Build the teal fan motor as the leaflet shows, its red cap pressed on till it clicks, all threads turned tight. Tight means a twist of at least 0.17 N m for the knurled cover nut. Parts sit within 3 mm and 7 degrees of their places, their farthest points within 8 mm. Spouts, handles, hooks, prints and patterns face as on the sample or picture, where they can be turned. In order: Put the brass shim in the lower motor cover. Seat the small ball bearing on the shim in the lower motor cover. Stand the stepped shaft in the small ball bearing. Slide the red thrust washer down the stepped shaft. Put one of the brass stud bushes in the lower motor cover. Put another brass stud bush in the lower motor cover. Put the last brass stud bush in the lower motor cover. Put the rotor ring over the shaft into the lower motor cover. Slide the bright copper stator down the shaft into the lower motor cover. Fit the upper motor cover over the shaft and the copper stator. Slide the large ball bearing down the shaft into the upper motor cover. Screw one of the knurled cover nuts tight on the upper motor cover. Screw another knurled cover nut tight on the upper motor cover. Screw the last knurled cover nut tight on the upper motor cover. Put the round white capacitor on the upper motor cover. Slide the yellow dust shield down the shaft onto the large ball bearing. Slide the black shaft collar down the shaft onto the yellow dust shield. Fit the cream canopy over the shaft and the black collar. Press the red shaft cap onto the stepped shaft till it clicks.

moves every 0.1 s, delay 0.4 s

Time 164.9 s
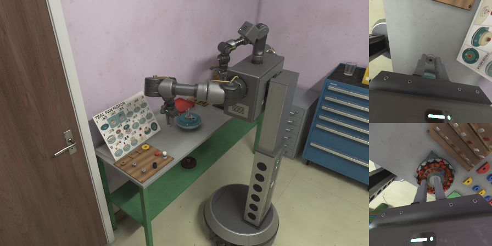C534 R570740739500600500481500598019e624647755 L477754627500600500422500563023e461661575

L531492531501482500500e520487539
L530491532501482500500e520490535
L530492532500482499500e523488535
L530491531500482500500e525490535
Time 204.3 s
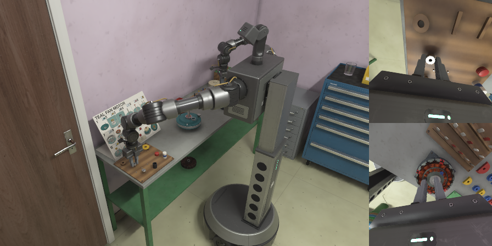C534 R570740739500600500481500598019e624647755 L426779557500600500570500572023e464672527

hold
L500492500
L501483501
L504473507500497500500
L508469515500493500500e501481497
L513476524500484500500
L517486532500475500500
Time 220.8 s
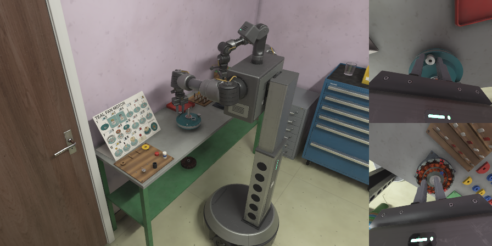C534 R570740739500600500481500598019e624647755 L491768683500600500586500551031e492676627

L500500500500446500500e501499501
L500500500500445500500e501500501
L500500500500446500500e500500499
L500500500500445500500e500499500
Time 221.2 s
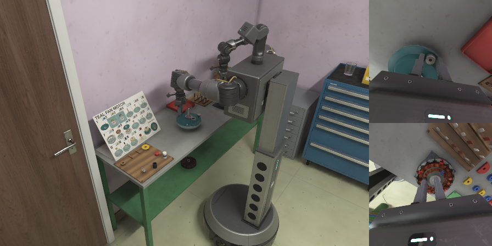C534 R570740739500600500481500598019e624647755 L491768683500600500512500599031e492676627

L500500500500445500500e500499500
L500499500500446500500
L500500499500446500500e499501499
L500500499500446500500e499498499
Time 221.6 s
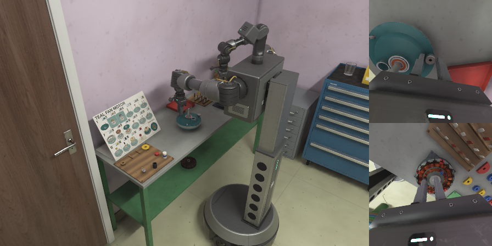C534 R570740739500600500481500598019e624647755 L491768683500600500444500583031e492676627

L500499500500446501500e501499501
L500500500500445500486e500501500
L500500500500445500500e501499502
L500500499500449500500
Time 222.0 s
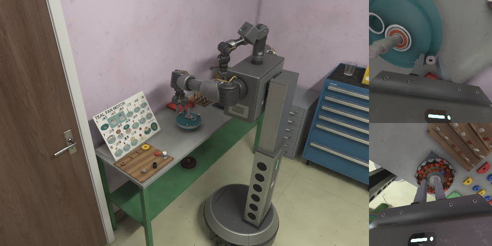C534 R570740739500600500481500598019e624647755 L491768683500600500401500517031e491676627

L500500500500468500500
L501500500500492500500
L501500500500521500500
L501500500500544499492e500488502
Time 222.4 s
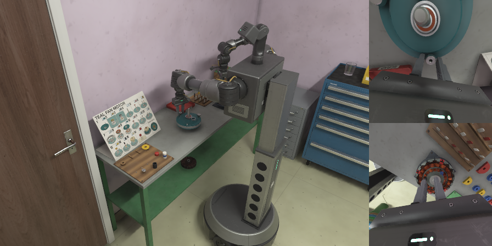C534 R570740739500600500481500598019e624647755 L491768683500600500420499440024e492676627

L501500500500554499500
L501500500500555500500
L500500500500554500500
L500500500500555500500
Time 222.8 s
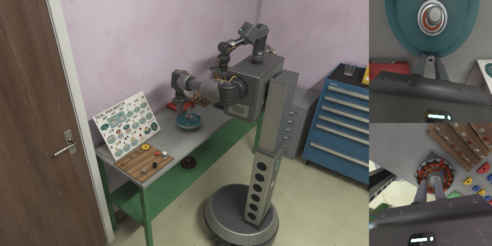C534 R570740739500600500481500598019e624647755 L491768683500600500418500443023e492677627

L500500500500556500500
L500500500500555500500
L500500500500554500500e501496501
L500500500500555500500e500500500
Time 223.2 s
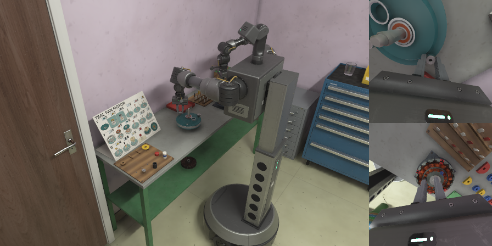C534 R570740739500600500481500598019e624647755 L491768683500600500402500521023e492671628

L500500500500555500500e499503500
L500500500500555500500e500501500
L500500500500555500500e500500500
L500500500500555500500e500499501
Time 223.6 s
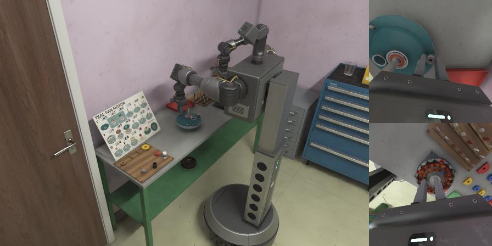C534 R570740739500600500481500598019e624647755 L491768683500600500448500586023e493667629

L500500500500555500500e500499501
L500500501500556500500e501499502
L500500501500555500500e500503501
L500500501500554500500e500502501
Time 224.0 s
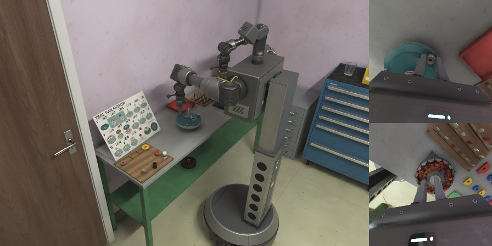C534 R570740739500600500481500598019e624647755 L491768683500600500527500596023e493668629

L500500501500555500500e500501502
L500500501500555500500e501499501
L500500501500555500500e501499501
L500500501500555500500e501499501
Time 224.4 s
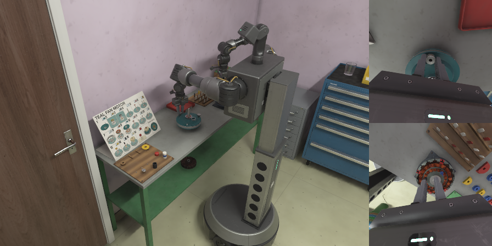C534 R570740739500600500481500598019e624647755 L491768683500600500589500546023e493668629

L500500501500555500500e500501500
L501500501500555500500e500501500
L501500501500555499500
L501500501500555499500
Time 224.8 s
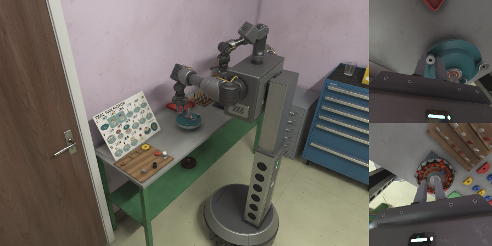C534 R570740739500600500481500598019e624647755 L491768683500600500594500467023e493667629

L501500501500556500500e505490503
L501499501500551500500
L501499500500532500500
hold
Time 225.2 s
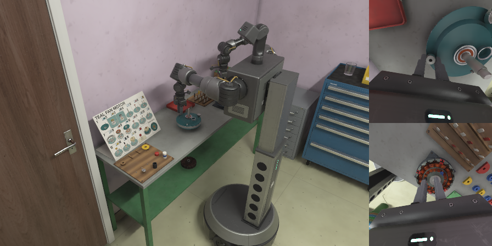C534 R570740739500600500481500598019e624647755 L491768683500600500531500405023e494665630

hold
L501499500500500500500
hold
L501499500500500500510
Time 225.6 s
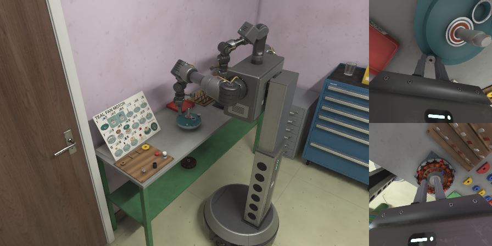C534 R570740739500600500481500598019e624647755 L491768683500600500482500402023e495663631

L501499500500500500508
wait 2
L500500500500496500500
L499501500500477500500
L499501500500457500500
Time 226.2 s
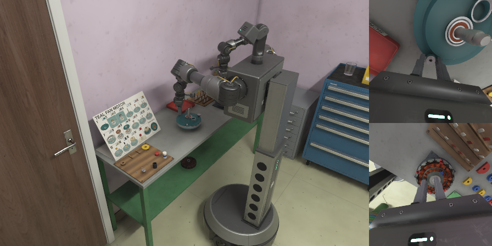C534 R570740739500600500481500598019e624647755 L491768683500600500481500402031e495662631

L500500499500447500500
L500500499500445500500
L500500500500445500500
L500500500500446500500
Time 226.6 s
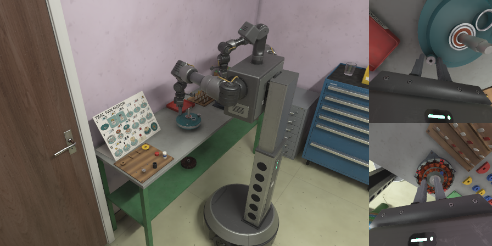C534 R570740739500600500481500598019e624647755 L491768683500600500504500400031e495663631

L500500500500446500500
L500500500500446500500
L500501499500446500500
L500500499500445500500
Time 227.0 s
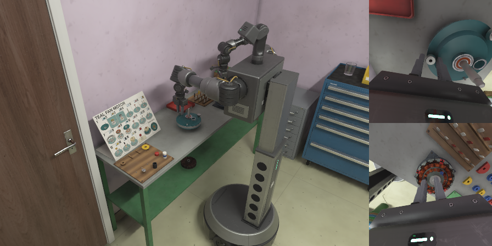C534 R570740739500600500481500598019e624647755 L491768683500600500575500434031e493669629

L500500499500446500500e499504500
L500500500500446501500e501499501
L501499500500445501500e501498503
L501500500500445500500e501499502
